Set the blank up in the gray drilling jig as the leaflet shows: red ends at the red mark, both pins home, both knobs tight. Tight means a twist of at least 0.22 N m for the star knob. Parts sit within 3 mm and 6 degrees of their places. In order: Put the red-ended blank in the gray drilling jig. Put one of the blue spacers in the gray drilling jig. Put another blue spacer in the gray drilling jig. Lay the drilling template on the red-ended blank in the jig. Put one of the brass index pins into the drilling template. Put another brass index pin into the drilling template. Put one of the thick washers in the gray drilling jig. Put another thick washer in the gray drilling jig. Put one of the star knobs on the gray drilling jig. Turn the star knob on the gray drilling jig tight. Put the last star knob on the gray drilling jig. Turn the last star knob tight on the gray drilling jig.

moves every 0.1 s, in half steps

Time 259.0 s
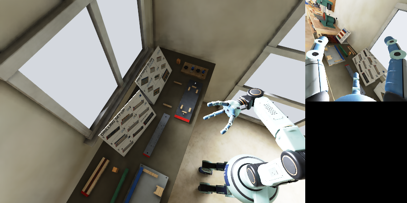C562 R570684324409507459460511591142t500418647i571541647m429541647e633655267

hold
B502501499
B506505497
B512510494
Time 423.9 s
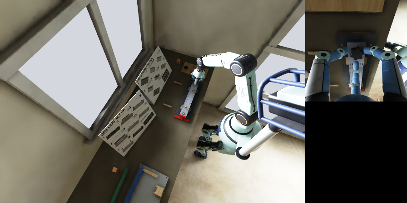C562 R589786456500600500560500420041t500471646i526515646m476514646e621670396

R483474556499430502500t500499501i501501501m499501501
R476486571497408501500i501501501m497501501
R477494573499398502500
R478500571499394502500
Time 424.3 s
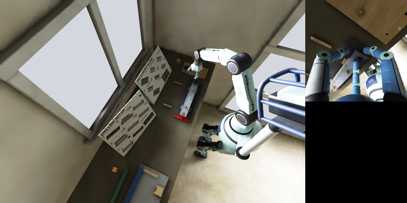C562 R585782470500600499596500473042t500471647i525515647m475514647e619676404

R477500569501394503500m499501500
R477500569501392503500
R477500569501392503500
R478502571501392503500
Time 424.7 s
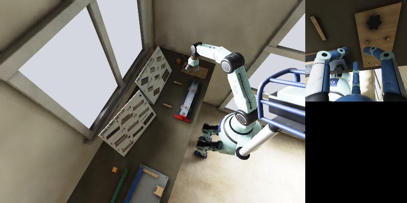C562 R580782485500600499586500550043t500471647i526515647m474515647e616686414

R478504571501392503500
R476508571499398502500
R479514565500410500500
R484522550502430501500
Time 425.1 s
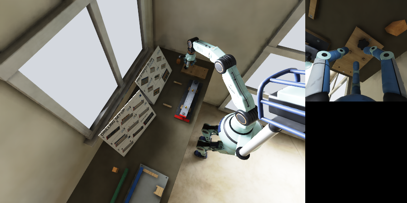C562 R575784500500600499529501596043t500471647i526515647m474515647e613701425

R490528531501450503500
R496522514501474503500
R498516504
R500512500
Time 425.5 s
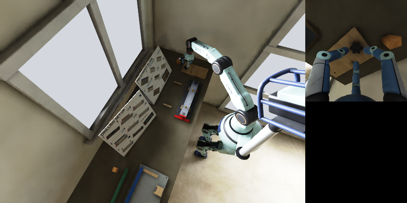C562 R574788504500600500505500600043t500471647i526515647m474515647e612708428

R500508500
R500504500
R500502500
hold
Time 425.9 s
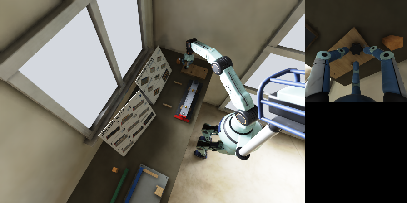C562 R574790504500600500506500600043t500471647i526515647m474515647e612708428

hold
hold
R496514498501500498500
R495528497
R496532498
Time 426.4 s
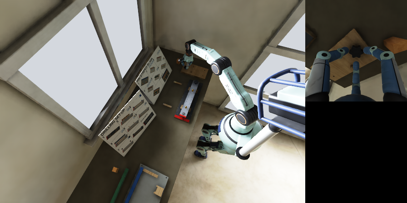C562 R573793504500600500506500600043t500471647i526515647m474515647e611709429

R498528499
R498520499
R500510500
R500504500
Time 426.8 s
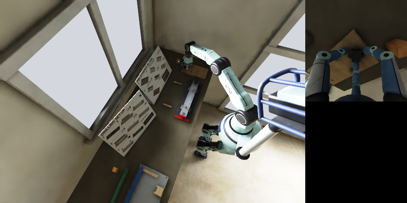C562 R573797504500600500506500600043t500471647i526515647m474515647e611711429

hold
hold
Rt500505500i495497500m505497500
hold
Rt500505500i495497500m505497500
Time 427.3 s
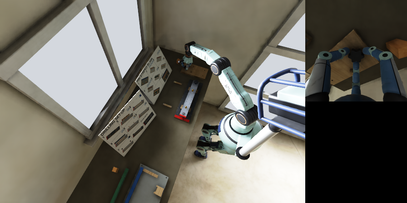C562 R573797504500600500506500600036t500474647i523513647m477513647e611711429

Rt500505500i495497500m505497500
Rt500505498i494496497m506496497
Rt500509496i488493494m512493494
Rt500513494i483490491m517490491
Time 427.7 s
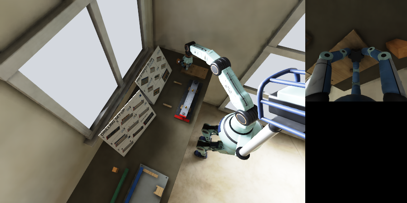C562 R573797504500600500506500600032t500476646i521512646m479512646e611711429

hold
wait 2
R500472500498496499500
R500442496498488499500
R498432477500468500500
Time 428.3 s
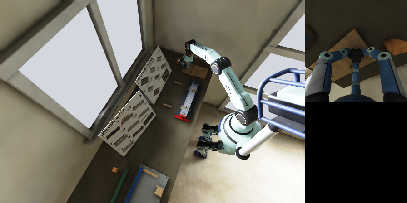C562 R573791503501600500502500600032t500476646i521512646m479512646e611709428

R493438453500444500500
R488454426499424502500
R486472406497412501500
R487486395498404499500
